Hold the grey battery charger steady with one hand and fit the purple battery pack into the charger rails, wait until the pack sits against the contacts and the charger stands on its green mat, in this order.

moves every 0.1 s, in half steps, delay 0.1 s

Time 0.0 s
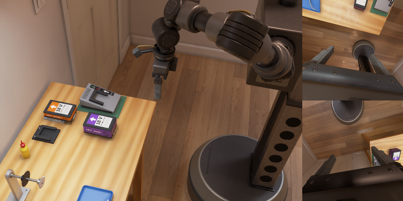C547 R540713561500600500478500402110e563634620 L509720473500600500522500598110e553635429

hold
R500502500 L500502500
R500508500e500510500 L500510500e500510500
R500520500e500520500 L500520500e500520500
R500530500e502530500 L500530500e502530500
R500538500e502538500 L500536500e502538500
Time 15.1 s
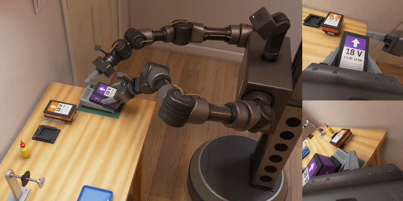C547 R431785541430542442446523581000e537759606 L454782522420557521525500597075e521722450

L479498506e490518504
L482502503e492516503
L484506503e493514505
L480508503e493514505
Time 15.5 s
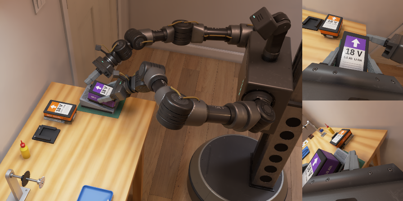C547 R431785541430541442446523581000e537760606 L451782523420557521525500597075e520726450

L480508503500498500500
R506526497 L484508503
L490506502
R506526499 L498504500
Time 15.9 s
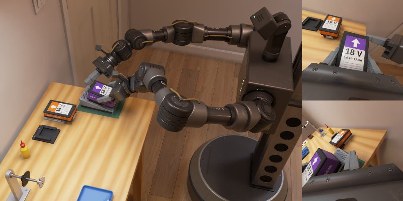C547 R431785541429541442447523581000e537760606 L450781523421557522526500596075e520727449

R506526497 L504500499
R504526499 L508498499
L508498499
hold
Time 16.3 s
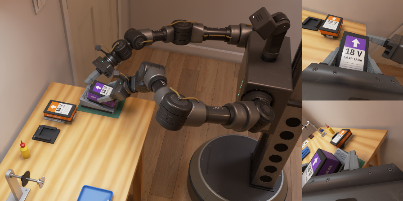C547 R431785541430541441446524581000e537760607 L451782523420556521525500597075e519726450

R504526501
R504526499
hold
R505516503 L504500499500500498516
R505500505 L502498502
R514482514
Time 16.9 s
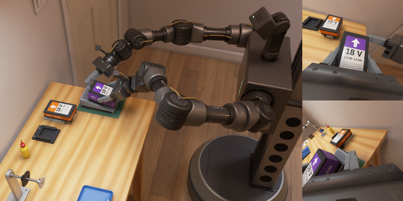C547 R431785541431541441446524581000e537759607 L451782523420556521525500597075e520726450

R531464527 L500498502
R541456538
R538466534
R526478522
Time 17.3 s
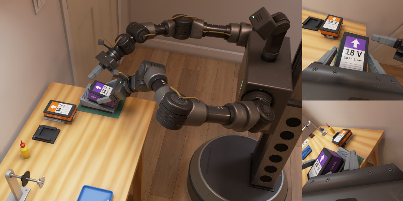C547 R436779545431544442446523581000e538757616 L451781523420557521525500597091e520726450

hold
R504498501
hold
hold
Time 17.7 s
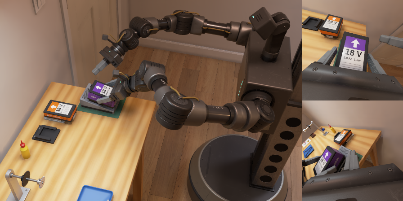C547 R439776548431544442446523581000e538756622 L451781523420557521525500597091e520726450

R500500500
hold
hold
L500502500
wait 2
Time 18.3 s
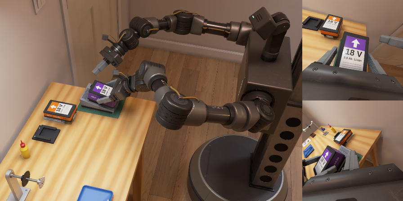C547 R439776548432544442446523581000e538756622 L451781523420557521525500597091e520726450

hold
R505494505500500500540 L515490495500500500519
R512486510500500500540 L531480493
R519478515500500500540 L549464490
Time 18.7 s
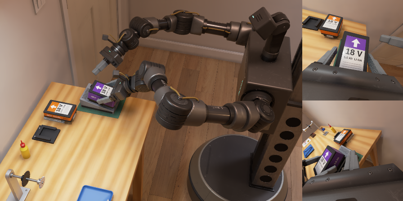C547 R440776548432544442446523581000e539756623 L452781522420557521525500597091e520725450

R523474518500500500540 L558456484e523466482
R524470520500500500540 L561450474e530464473
R524470522500500500540 L557448462
R523472518500500500540 L547450456e548454460
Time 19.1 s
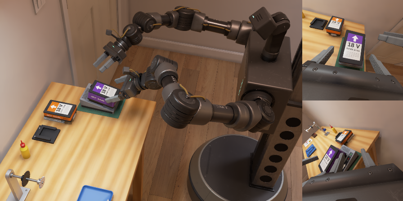C547 R444771552431544442446523581058e540753629 L462773519420557521525500597110e525719446

R521476517500500500538 L535454454e550458457
R516480513 L524464460
R510486511 L515476471500500500500
R505494505 L508490487
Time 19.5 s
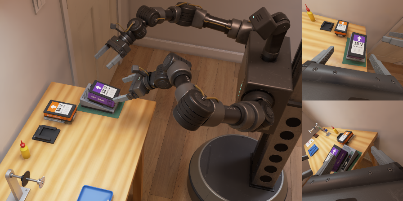C547 R448766555431544442446523581110e542751634 L470764510420557521525500597110e534711437

hold
L500498500
hold
hold
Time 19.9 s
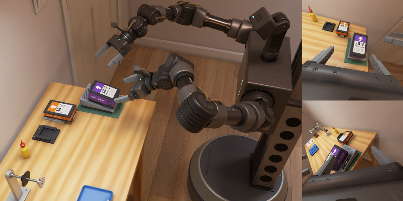C547 R449765556431544442446523581110e542751635 L471762509420557521525500597110e535711435

hold
hold
hold
hold
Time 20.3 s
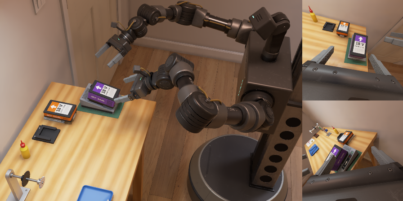C547 R449765556431544442446523581110e542751635 L471762508420557521525500597110e535711435

hold
hold
hold
hold
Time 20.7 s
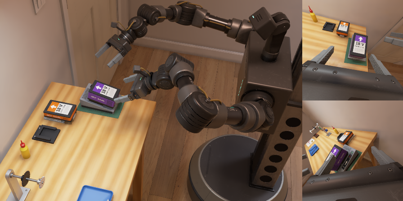C547 R449765556431544442446523581110e542751635 L471762508420557521525500597110e535711435

hold
hold
hold
hold
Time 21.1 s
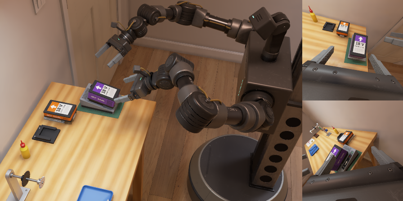C547 R449765556431544442446523581110e542751635 L471762508420557521525500597110e535711435

hold
hold
hold
hold
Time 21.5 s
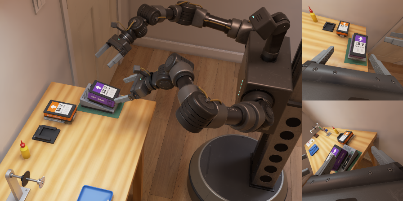C547 R449765556431544442446523581110e542751635 L471762508420557521525500597110e535711435

done
